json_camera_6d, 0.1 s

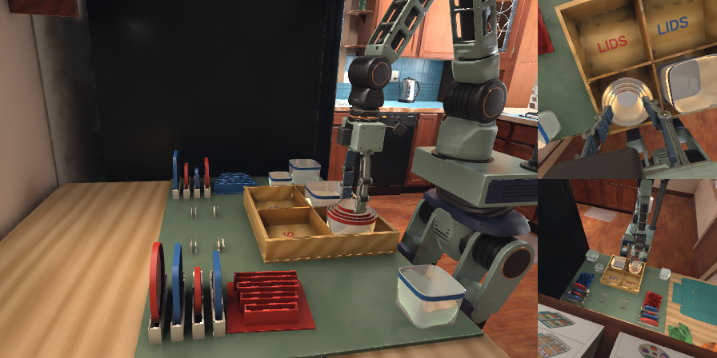R 197 44 816, -4 95 32, -19 -33 93, 66. Base. Camera 408, 4 -95 -32
{"arm": {"position": [0.197, 0.044, 0.816], "rotation": [-0.980, 0.022, -0.198, -0.194, -0.325, 0.925], "gripper": 0.066}, "base": [0.000, 0.000, 0.000]}

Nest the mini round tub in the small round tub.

{"arm": {"position": [0.197, 0.048, 0.819], "rotation": [-0.980, 0.020, -0.199, -0.195, -0.325, 0.925], "gripper": 0.061}, "base": [0.000, 0.000, 0.000]}
